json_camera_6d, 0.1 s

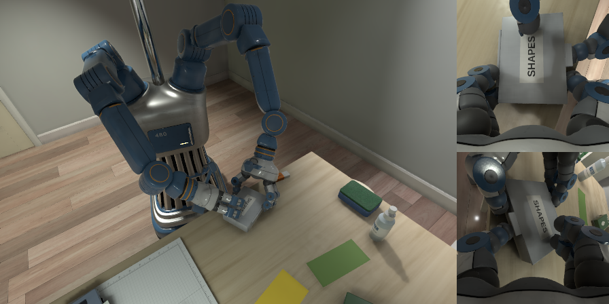R 8 144 693, 86 36 36, 36 5 -93, 50, tips 0 -37 116, 15 36 118, -15 36 118. L 69 129 722, -27 96 9, -84 -28 47, 79, tips 0 51 115, 15 -51 117, -14 -51 117. Camera 608, -6 -74 -67
{"right": {"position": [0.008, 0.144, 0.693], "rotation": [0.352, -0.931, 0.091, 0.364, 0.047, -0.930], "gripper": 0.050, "thumb": [0.000, -0.037, 0.116], "index": [0.015, 0.036, 0.118], "middle": [-0.015, 0.036, 0.118]}, "left": {"position": [0.069, 0.129, 0.722], "rotation": [-0.479, -0.053, -0.876, -0.836, -0.277, 0.474], "gripper": 0.079, "thumb": [0.000, 0.051, 0.115], "index": [0.015, -0.051, 0.117], "middle": [-0.014, -0.051, 0.117]}}

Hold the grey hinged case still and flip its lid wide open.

{"right": {"position": [0.011, 0.145, 0.692], "rotation": [0.361, -0.930, 0.071, 0.353, 0.065, -0.934], "gripper": 0.050, "thumb": [0.000, -0.037, 0.116], "index": [0.015, 0.036, 0.118], "middle": [-0.015, 0.036, 0.118]}, "left": {"position": [0.069, 0.129, 0.722], "rotation": [-0.476, -0.053, -0.878, -0.837, -0.280, 0.471], "gripper": 0.062, "thumb": [0.000, 0.035, 0.114], "index": [0.015, -0.039, 0.117], "middle": [-0.015, -0.040, 0.117]}}
